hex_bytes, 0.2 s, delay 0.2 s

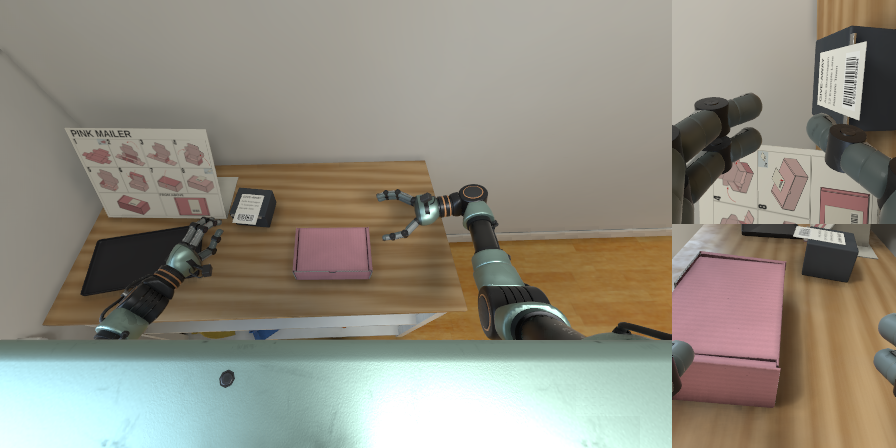R 143 630 393, -95 31 -1, -6 -16 99, 110, tips 0 -64 145, 12 63 146, -12 63 147. L -328 602 337, 36 19 91, -4 98 -19, 26, tips 0 22 145, 12 -21 147, -12 -21 147. Base. Head 0 60. Camera 770, 0 86 50, 100 0 0

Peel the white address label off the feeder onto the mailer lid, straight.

80080080080080080020680080080080080080080080080078E8C98DB80B9FD83BCB0800800800800800800800800800800800800800800
